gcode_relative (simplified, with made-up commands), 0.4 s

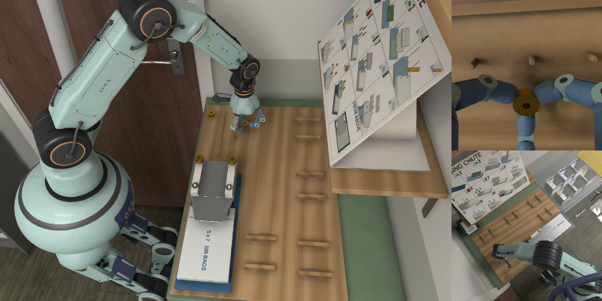R 400 299 26, 1 0 -100, 55 84 1, 20, tips 0 -18 132, 16 8 132, -16 9 132. Base. Camera 482 -574 932, -12 64 -76, 99 11 -6

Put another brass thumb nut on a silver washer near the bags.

G91 G1 X-6.8 Y-96.9 Z46.9 A0.0 B0.3 C35.4 S5.0
